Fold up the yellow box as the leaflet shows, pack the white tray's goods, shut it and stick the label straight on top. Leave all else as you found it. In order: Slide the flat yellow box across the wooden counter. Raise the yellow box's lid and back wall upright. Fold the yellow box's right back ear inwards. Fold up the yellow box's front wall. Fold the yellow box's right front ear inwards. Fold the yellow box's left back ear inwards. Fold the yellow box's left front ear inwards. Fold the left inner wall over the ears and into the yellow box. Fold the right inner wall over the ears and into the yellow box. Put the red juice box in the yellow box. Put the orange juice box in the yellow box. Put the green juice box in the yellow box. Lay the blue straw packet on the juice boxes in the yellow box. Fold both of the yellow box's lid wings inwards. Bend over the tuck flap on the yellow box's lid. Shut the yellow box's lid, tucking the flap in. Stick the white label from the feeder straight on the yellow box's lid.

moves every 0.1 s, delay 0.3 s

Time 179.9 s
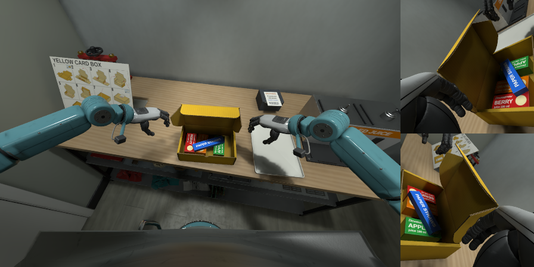C554 R557616333489599513431483570052t515513624i521580626m504581625e616582250 L458616342513599511420517443051t515486624i521420625m504420625e383565272 E500554

R471494529500499498500 L533494523e532496526
R462499513 L540499507501500501500e525498517
R473501503 L526501499
L509501498
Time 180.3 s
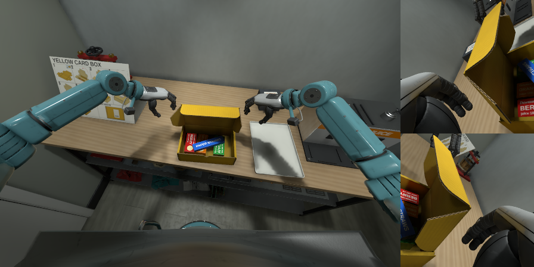C555 R553611353490599510428486568052t515513624i521580626m504581625e605581270 L465611360511599508417514446051t515486624i521420625m504420625e397564287 E500554

R499500500
hold
R499500498500501500500 L500500498500499500500
R492501491501505501500 L499501491501496499500
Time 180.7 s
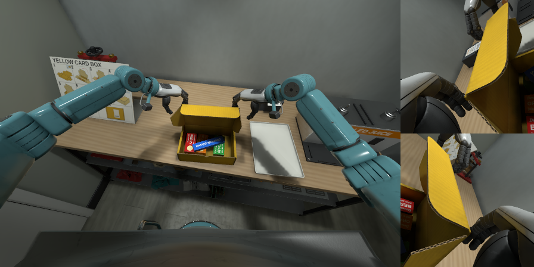C555 R543611356492599510427487567052t515513624i521580626m504581625e598582276 L476610362510599508417513446051t515486624i521420625m504420625e404564292 E500554

R484501485502508502500 L501501485502493498500
R483500489502506502500 L508501488
R485500497 L515500495500498499500
R487501501 L520500498
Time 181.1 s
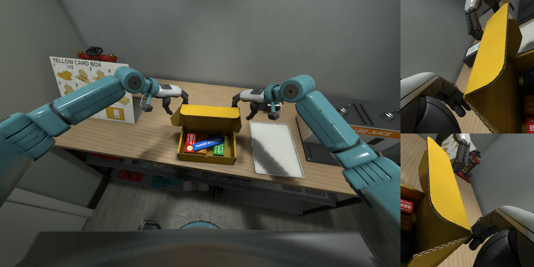C555 R541611355491599511429487569052t515513624i521580626m504581625e598583274 L476611360510599509418514444051t515486624i521420625m504420625e403564290 E500554

R488500500501499500500 L519500497501501499500
R490501495503497502500 L515501493503503497500
R494502492505495503500 L510503490504505496500
R498502494t501501500 L505502493
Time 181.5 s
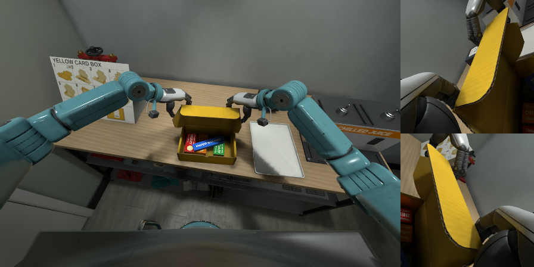C555 R535611352490599513433484573052t515513624i521580626m504581625e596586273 L481611357512599511421516441052t514487624i521420625m504420625e403566290 E500554

Lt502496500
Ri501499499 L501500500
Rt501502500 Lt502495501i501500501
hold
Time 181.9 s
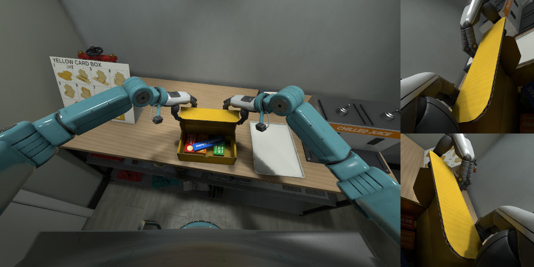C554 R532612350487598517431479569053t515512624i521581626m504581625e597588271 L486612355516598514419521445055t514490624i520420625m504420625e403568289 E500554

Lt502494500
hold
Rt501503500 Lt501494499
Ri501499501
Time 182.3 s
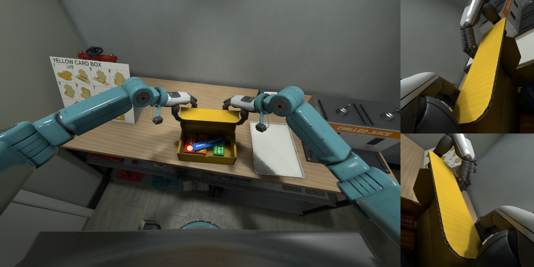C555 R532612350487598517431479569053t515512624i521580625m504581625e597588271 L486611354516598514419521445054t515489625i521419626m504420625e403568289 E500554

R500501497502499501500 L501501497502501499500t500494499
R500504489506498504500 L501504489505502495500
R499508482509496507500i500499500 L500507482507502492500t500494500
R499510480510496507500 L499510480508503491500i501501499
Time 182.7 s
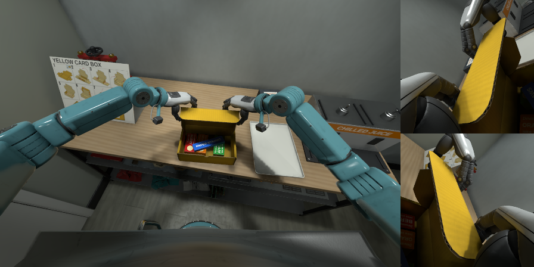C555 R532612350487598517431479569053t515513625i521581625m504581625e597588271 L486612354516598514419521445053t516488624i521419626m504420625e403568289 E500554

R500509483508496506500t500502499 L499509483508504492500
R500506491 L499505491i501502499
R500502498501499501500
hold
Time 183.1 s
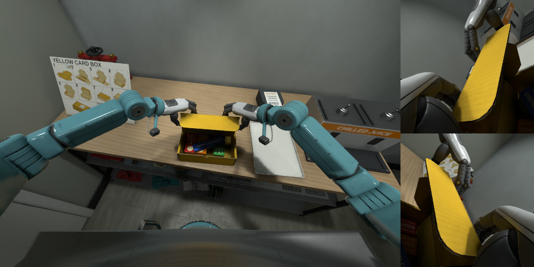C554 R531614345479594527430466563052t516513625i521580626m504581625e601591261 L486614349526594522420534450052t515486624i521419626m504420625e398573282 E500554

Rt499502500 Li500503500
R500501499 L500501498500501500500t501497499
R500506493503495502500t499502501 L499507492503505497500
R500512486507489504500 L498513485506511495500t501497500i500504500
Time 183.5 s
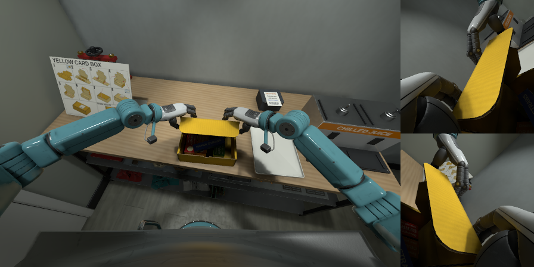C555 R531615342475592530430462560052t516513624i521580626m504581625e603591258 L486615347529592526420538453051t515485624i522419625m504420625e396574280 E500554

R500516484507486504500 L497516484506514496500t501497500
R499515487506485502500 L497515488505515498500
R498514490504484499500t500502500 L499514490504516500500t500497500
R498513491502483497500 L500513490503518501500
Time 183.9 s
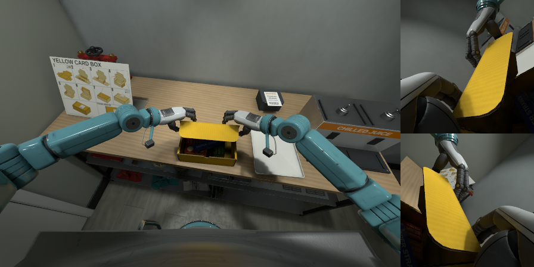C555 R531618340471590532427457553052t515513625i521580626m504581625e606590255 L485618344535590527419543461051t515486624i521419625m504420625e394573278 E500554

R498509493501487498500 L501509493502513501500
Ri501500499 L501503496501506501500
L501500498500502501500
Rt500503499 Lt499495500i501502500
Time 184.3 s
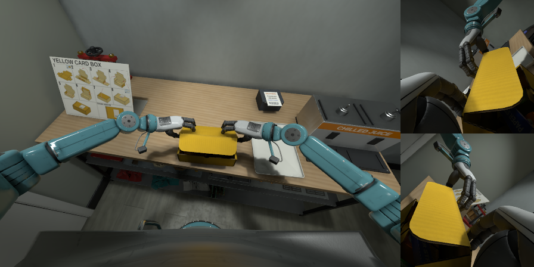C555 R531624335464588530417455532052t515513625i521580626m504581625e608588256 L485624339542588523413546483052t516487624i521420625m504420625e395577276 E500554

Li501502501
L496495494499498500500
Rt500504500i500500501 L490487486498494500500t499494500
L491486483497490501500
